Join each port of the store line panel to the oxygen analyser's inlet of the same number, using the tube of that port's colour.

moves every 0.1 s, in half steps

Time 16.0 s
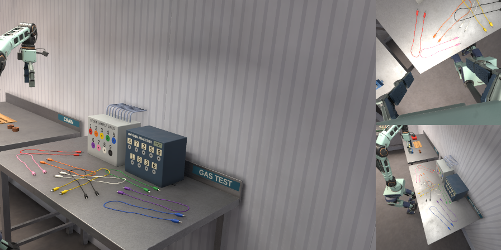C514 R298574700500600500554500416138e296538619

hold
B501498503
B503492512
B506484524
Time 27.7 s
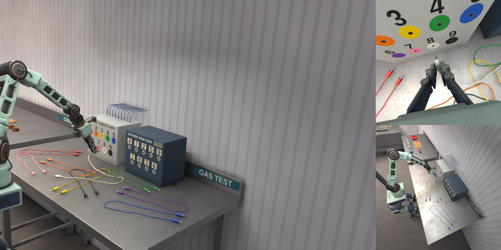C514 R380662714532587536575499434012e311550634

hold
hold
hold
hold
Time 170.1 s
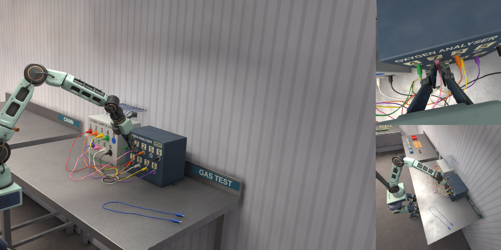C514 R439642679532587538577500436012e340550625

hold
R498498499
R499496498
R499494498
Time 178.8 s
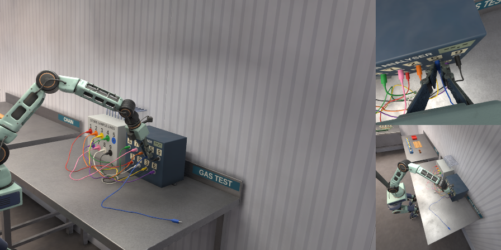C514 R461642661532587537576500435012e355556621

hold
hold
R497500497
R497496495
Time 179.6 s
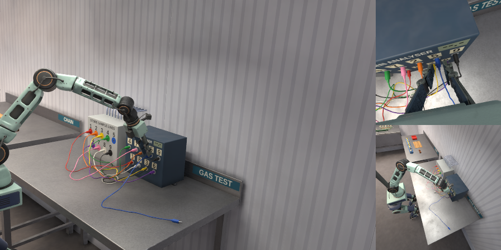C514 R459638658532587537576499435026e353553619

R515462425500504500500
R537478398500514500500e513498477
R551500388500526500500e525508484
R558518384500538500500e530514490
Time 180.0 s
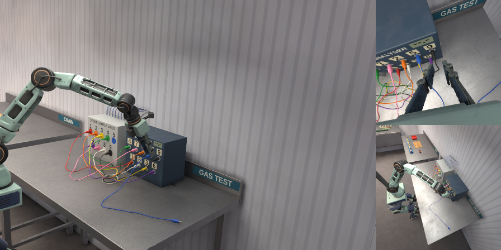C514 R466633638536587534569499427026e355553614

R558526384500548500500e530518496
R557532387500550500500e533522501
R557536389501550498500e536528504
R555538387501550498500
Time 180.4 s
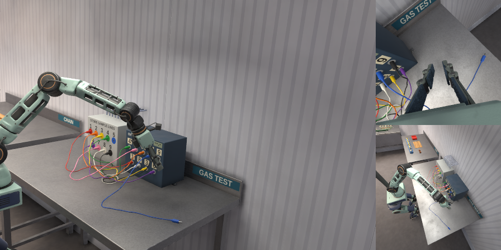C514 R479640613546587519538500407026e363558614

R555536389500550500500
R557536387498552499500
R557538387498552499500
R554542391499548498500
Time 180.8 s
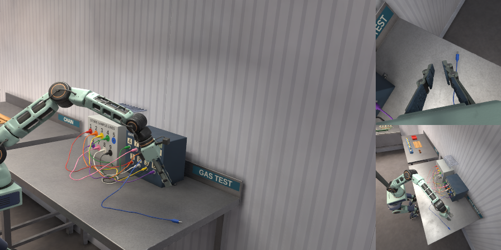C514 R491648588549587500500500400026e375569613

R550550398499544498500e559574490
R537560429501534498500e547568495
R521568464501520498500
R508558488499510498500
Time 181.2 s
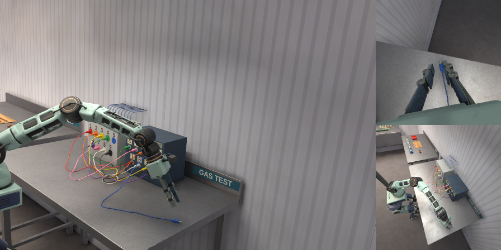C514 R500660572548587488475500403026e385583611

R501546498
R499526502
R499508502
hold
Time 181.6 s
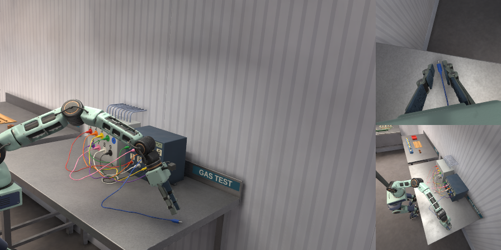C514 R500667572549586486473500404026e386585612

hold
R498522501500502500500
R495544503
R497554503500502500500
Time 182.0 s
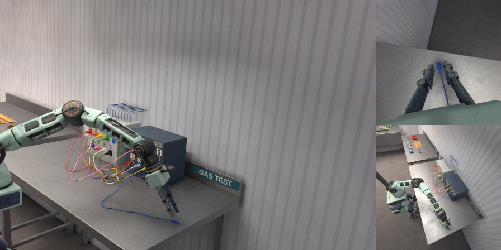C514 R499672573548586486473500404026e387587612

R500544500500502500474
R500526500
hold
hold
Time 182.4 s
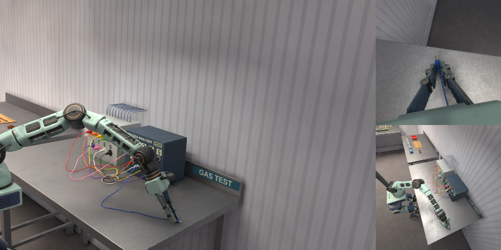C514 R499678573548586486472500404013e388589613

hold
hold
hold
hold
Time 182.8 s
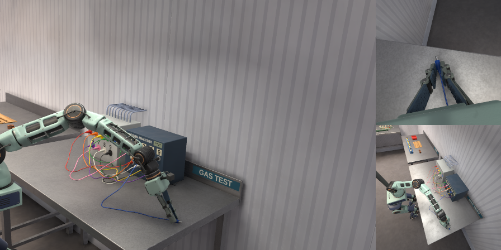C514 R499678573548586486472500404012e388589613

R500496500
R500480500
R494460507
R477442529500496500500
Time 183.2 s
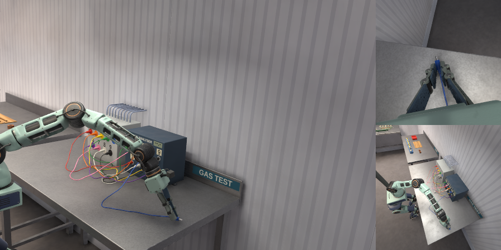C514 R499673573548586486472500404012e387587613

R457434556500494500500e449444546
R438438578500490500500
R429450588499486502500
R424456591499478502500
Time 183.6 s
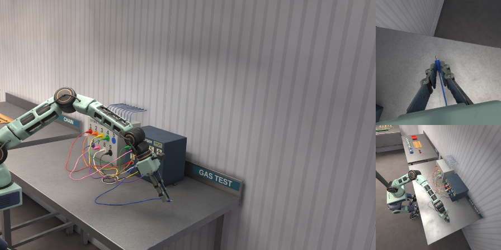C514 R486660588550586490479500402012e373572622

R424458592499474502500
R423456594499470502500
R425458595499470502500e419444506
R425460593499470502500e423450501
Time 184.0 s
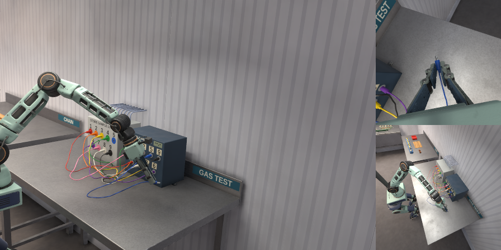C514 R470651608551586500500500400012e355557624

R423462594499468502500e423452492
R423466594499468502500
R425470595499470502500
R424476597499470502500
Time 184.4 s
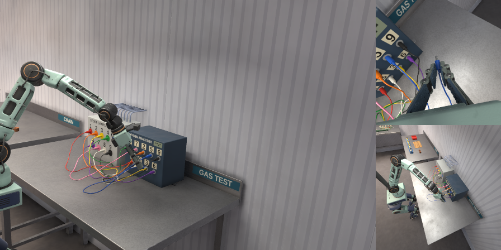C514 R453643629550586512524499403012e338548622

R422480598501470502500
R422482598501468502500
R419482600499468502500e452482480
R419482600500470500500e455486483
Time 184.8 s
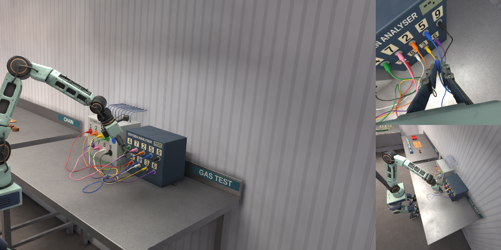C514 R435639650545587523546499411012e326542617

R422482598502470501500e464488481
R422482596501468502500
R422482596499470502500
R419482600500472500500
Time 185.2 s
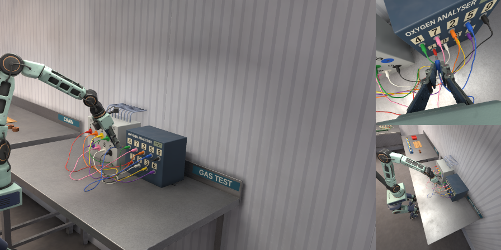C514 R418635672538587532565500424012e319540613

R419486600502476501500
R419490600501482502500
R424498597500488500500e473508530
R447518585500494500500e479514546
